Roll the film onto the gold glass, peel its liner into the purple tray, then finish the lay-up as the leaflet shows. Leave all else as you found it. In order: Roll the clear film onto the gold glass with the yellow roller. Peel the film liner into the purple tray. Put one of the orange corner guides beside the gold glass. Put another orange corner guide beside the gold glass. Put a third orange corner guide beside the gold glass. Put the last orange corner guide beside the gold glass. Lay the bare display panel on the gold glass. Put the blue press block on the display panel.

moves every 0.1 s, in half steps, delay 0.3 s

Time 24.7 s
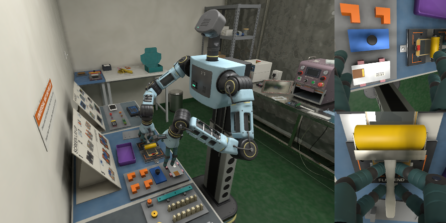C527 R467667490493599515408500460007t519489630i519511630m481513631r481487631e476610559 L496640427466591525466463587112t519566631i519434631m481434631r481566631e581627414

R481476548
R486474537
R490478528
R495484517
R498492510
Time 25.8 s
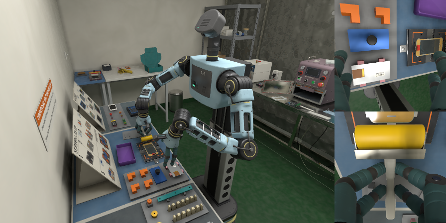C527 R462662503493598516408500460007t519489630i519511630m481513631r481487631e475606570 L496640427466591525466464587112t519566631i519434631m481434631r481566631e581627414

R490490513498536499500 Lt500489500i500511500m500511500r500489500
R484486517497552501500 Lt500489499i500510499m500510499r500490499
R476484524496570500500 Lt500489500i500511500m500511500r500489500
R472484529496582500500 L501500503t500489500i500511500m500511500r500489500
R469488530496590500500 L500504511501500498500t500488500i500512500m500512500r500488500
R468492532495594502500e506502522 L496510520502500496500t500488500i500511500m500511500r500489500e495494491
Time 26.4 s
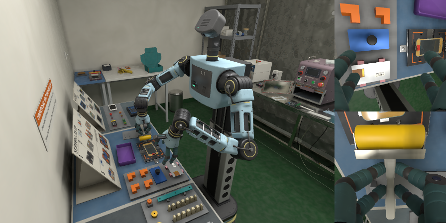C527 R461661504496599516403500475007t519489630i519511630m481513631r481487631e475606571 L496640427466591525466464587089t519552631i519447631m481447631r481553631e581627414

R468494532497596503500e507502525 L491520535503502493500t500488500i500511500m500511500r500489500e488492488
R468498532497596503500t500518492m500468481r500532480e508502526 L486532553505504489500t500488500i500512500m500512500r500488500e476496494
R468502532497596503500 L480544574509504484500t500488500i500512500m500512500r500488500
R470508533497596503500 L476554590511506481500t500488500i500512500m500512500r500488500
R470518533496594505500 L472560597510506478500t500494500i500512500m500512500r500488500
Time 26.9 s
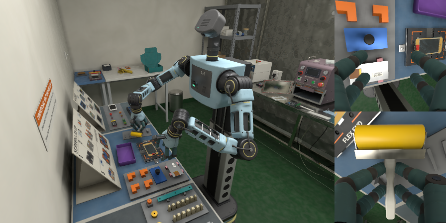C527 R455659510505599513406500534007t519489630i519511630m481513631r481487631e476607575 L495642429468591526466464587054t519533631i519463631m481463631r481537631e581627414

R471526531498590505500 L472562597510506478500t500496500i500506500m500506500r500494500
R475534526498578505500 L477560586509506480500t500498500i500505500m500505500r500495500
R482538521498562504500 L481556573509504484500t500494499i500506498m500506498r500494498
R489538515499542502500 L489548550t500499500i500502500m500502500r500498500
R494532508501526503500 L494538533504502495500i500501500m500501500r500499500
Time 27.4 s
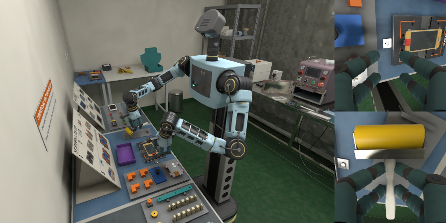C527 R448662516509599505451500587007t519489630i519511630m481513631r481487631e480610581 L490653448483593533464463585024t519519631i519479631m481479631r481521631e569630420

R498524504 L500526515
R502516501 L501518507501500498500
hold
R503504499
hold
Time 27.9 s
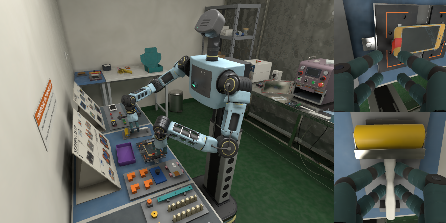C527 R445669518509600503474500597007t519489630i519511630m481513631r481487631e482612582 L487662456489592536463462585019t519518631i519482631m481482631r481518631e566631424

hold
hold
Rt500509496i500484493m500483492r500517492 L500502500
Rt500499500i500499500m500499500r500500499 L499504502
Rt500498500i500502500m500502500r500498500 L498508504
Rt500496500i500504500m500504500r500496500 L499512508
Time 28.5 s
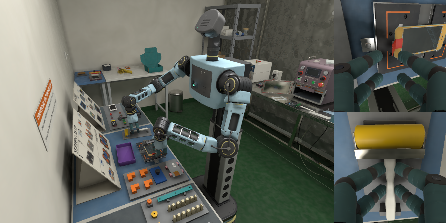C527 R445670518509600503474500597007t519489630i519511630m481513631r481487631e482612582 L487663456490593536463462585020t519518631i519482631m481482631r481518631e566631425

Rt500490500i500510500m500510500r500490500 L498516510
Rt500484500i500517500m500517499r500484500 L497518512
R502494501t500487500i500513500m500512500r500488500 L495518511
R504488502t500493500 L498516510t500495500i500505500m500505500r500495500
R503476503r500498500 L499512508
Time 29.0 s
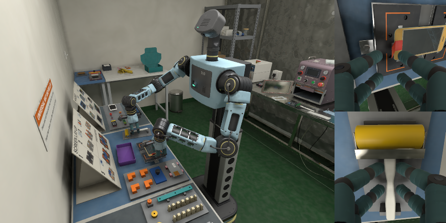C527 R445670518508600503474500597017t519483631i519516631m481518631r481482631e482612582 L487665457490593537463462585020t519518631i519482631m481482631r481518631e566632425

R503462508 Lt500495500i500505500m500505500r500495500
R506448522 Lt500495500i500505500m500505500r500495500
R510434537e497472540 Lt500495500i500505500m500505500r500495500
R514426558e502462560 L502500501t500495500i500505500m500505500r500495500
R516420577 Lt500494500i500505500m500505500r500495500
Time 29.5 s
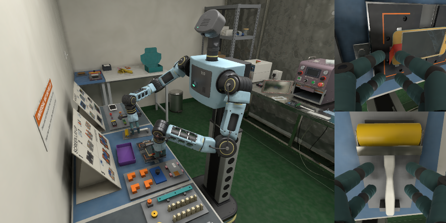C527 R445666519508600503474500596042t519471631i519529631m481529631r481471631e482611583 L486668459490593536463462585010t519513631i519487631m481487631r481513631e566632427

R520418589499500497500 Lt500497500i500505500m500505500r500495500
R522418595 Lt500498499i500503499m500503499r500497499
R520426588 Lt500495497i500507496m500506496r500494496
R517436575 Lt500494496i500509495m500508495r500492495
R513452556 Lt500494497i500508496
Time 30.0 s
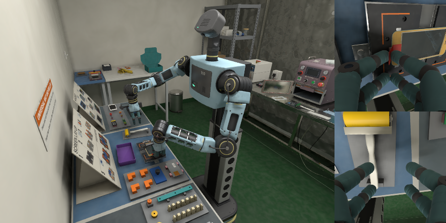C527 R447653530508600502474500597042t519471631i519529631m481529631r481471631e483604594 L486668459490592537463462585000t519507632i519492631m481493631r481507631e566632427

R510466537 Lt500493497i500509496m500509496r500491496
R506482520
R505490509 Lr500492497
hold
hold
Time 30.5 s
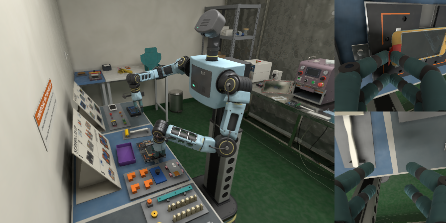C527 R450641545509600502474501596042t519471631i519529631m481529631r481471631e488594607 L486668460490593537463462585000t519506630i519494630m481494630r481506630e566632427

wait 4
R503498497
hold
hold
hold
L502496501495500498500t500493497i500511495m500510495r500490495
L501494503489500495500t500490496i500514493m500514493r500486493
L499490508480502491500i500515493
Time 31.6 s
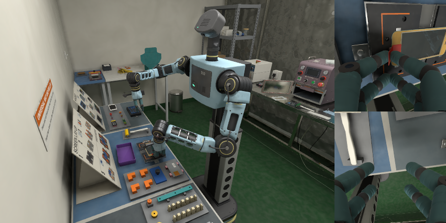C527 R451640545509600502474500596042t519471631i519529631m481529631r481471631e488594608 L486668460490593536463462585000t519506631i519494630m481494630r481506630e566632427

L497484512471502487500i500515492r500486493
L495482517462500483500m500514493
L494480519457500483500i500516492
L492482523453500482500
L491484525453500482500
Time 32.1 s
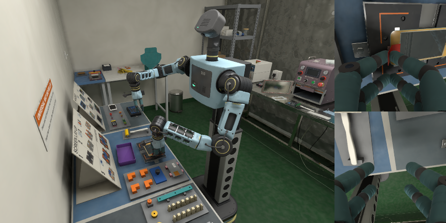C527 R451640545509600502474500596042t519471631i519529631m481529631r481471631e488594608 L485666461496597523461477589000t519505631i519493631m481494630r481506630e559631428

L491486526454500480500e418466532
L490488528454500480500e407446512
L490492528454500480500e400426499
L491494526454500480500e396412502
L491496525456500481500e404412519
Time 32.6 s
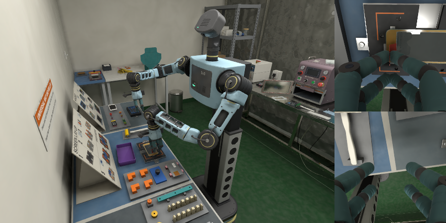C527 R451640545509600502474500596042t519471631i519529631m481529631r481471631e488594608 L484664464508600495460507591000t519505631i519494631m481495630r481506630e548628433

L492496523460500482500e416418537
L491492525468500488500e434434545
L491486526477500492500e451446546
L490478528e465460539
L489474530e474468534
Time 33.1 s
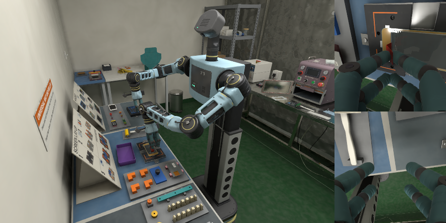C527 R450640545509600502474500596042t519471631i519529631m481529631r481471631e488594608 L481663470522591464464542583000t519506631i519494630m481495630r481506630e526610438

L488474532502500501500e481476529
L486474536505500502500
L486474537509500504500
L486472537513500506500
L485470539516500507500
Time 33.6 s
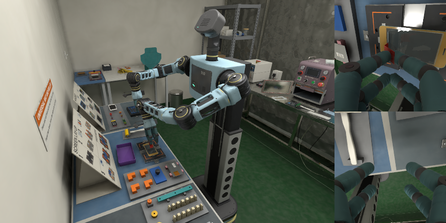C527 R451640545509600502474500596042t519471631i519529631m481529631r481471631e488594608 L479659475523588459465547581000t519506631i519495630m481495630r481506630e521603444

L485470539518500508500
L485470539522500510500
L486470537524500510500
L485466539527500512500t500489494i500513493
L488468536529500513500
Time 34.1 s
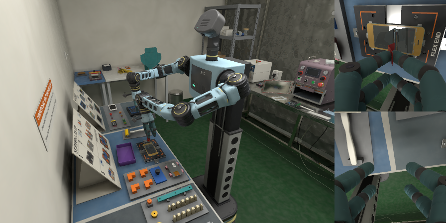C527 R451640545509600502474500596042t519471631i519529631m481529631r481471631e488594608 L475654484520593469463537585000t519506631i519495630m481495630r481506630e519601447

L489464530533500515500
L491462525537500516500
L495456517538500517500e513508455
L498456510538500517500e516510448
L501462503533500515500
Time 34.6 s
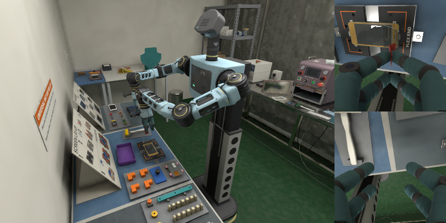C527 R451640545509600502474501596042t519471631i519529631m481529631r481471631e488594608 L472648490512598486461518590000t519506631i519494630m481495630r481506630e520602445

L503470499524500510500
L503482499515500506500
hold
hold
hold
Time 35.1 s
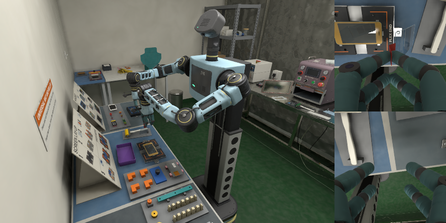C527 R451640545509600502474500596042t519471631i519529631m481529631r481471631e488594608 L471640493502600509460493591000t519506631i519494630m481495630r481506630e523604436

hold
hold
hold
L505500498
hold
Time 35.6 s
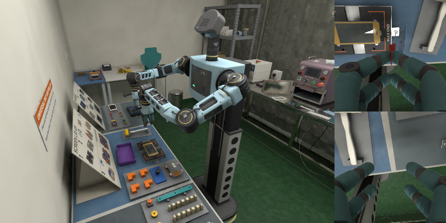C527 R451640545509600502474500596042t519471631i519529631m481529631r481471631e488594608 L471640493501599510460491591000t519506631i519494630m481495630r481506630e523604435

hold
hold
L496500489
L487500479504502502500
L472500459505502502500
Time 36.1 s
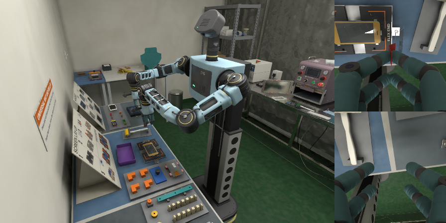C527 R451640545509600502474500596042t519471631i519529631m481529631r481471631e488594608 L471640493501599510460491591000t519506631i519494630m481495630r481506630e523604435

L459500438509504504500
L442500418511506505500
L430500401515508506500
L423500392515508506500
L421502391516508507500
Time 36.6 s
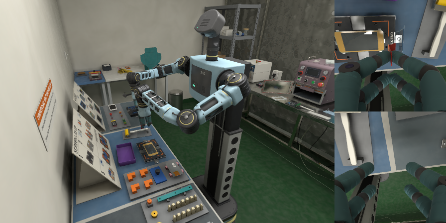C527 R451640545509600502474501596042t519471631i519529631m481529631r481471631e488594608 L465640485500599514462487592000t519506631i519494630m481495630r481506630e524603431

L431512399516506507500
L442522413516506509500
L460540432516504509500
L477554448514502508500
L493568462513500506500
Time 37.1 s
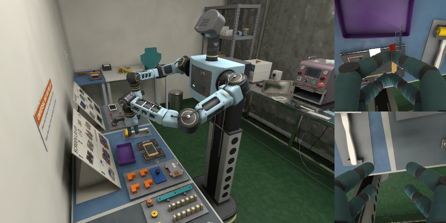C527 R451640545509600502474500596042t519471631i519529631m481529631r481471631e488594608 L451641467498597524467477592000t519506631i519494630m481495630r481506630e524600428

L503574469511500505500
L508574471
L513570471501500503500
L512560473497500501500
L513548475496500500500e503506497
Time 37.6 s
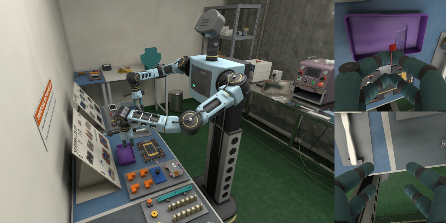C527 R451640545509600502474500596042t519471631i519529631m481529631r481471631e488594608 L447653458495594533470467589000t519506631i519494630m481495630r481506630e525602427

L511534481496500500500
L508522486496500498500
hold
hold
hold
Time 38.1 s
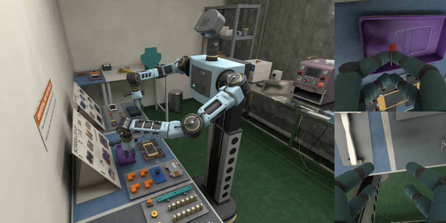C527 R451640545509600502474500596042t519471631i519529631m481529631r481471631e488594608 L449664453495595532470468590000t519506631i519494630m481495630r481506630e528605426

hold
Lt500492496i500510495m500511495r500489495
Lt500497499i500504499m500504499r500496499
Lt500501500i500499500m500499500r500501500
Lt500503500i500497500m500497500r500503500
Lt500505500i500495500m500495500r500505500
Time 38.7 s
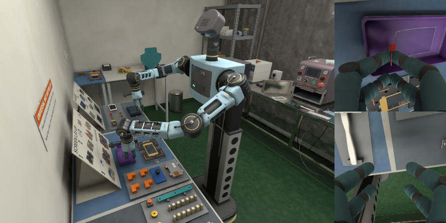C527 R451640545509600502474500596042t519471631i519529631m481529631r481471631e488594608 L449665452495595531470469590000t519506631i519494630m481494630r481506630e528605426

Lt500512500i500488500m500491500r500509500
Lt500510500i500490500m500491500r500509500
Lt500506500i500493500
hold
Li500499501m500498501
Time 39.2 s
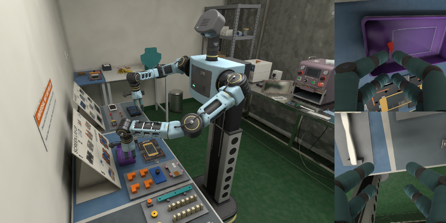C527 R451640545509600502474500596042t519471631i519529631m481529631r481471631e488594608 L449665452495595531470469590007t519512631i519489630m481489630r481511631e528605426

hold
L503494499
L503490499r500501501
L503480499
L505472498499500502500
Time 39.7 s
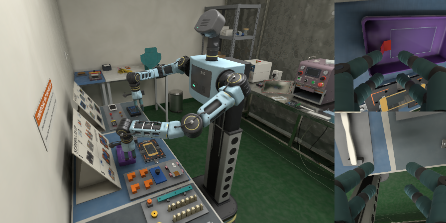C527 R451640545509600502474500596042t519471631i519529631m481529631r481471631e488594608 L449665452495595531470469590020t519518631i519482631m481482631r481517631e528605426

L508464492497498503500
L514460482493496506500t500506500i500495500m500494500r500505500
L525466463484494512500t500513500i500488500m500488500r500512500
L538474443474492519500
L553488419464488528500t500507500
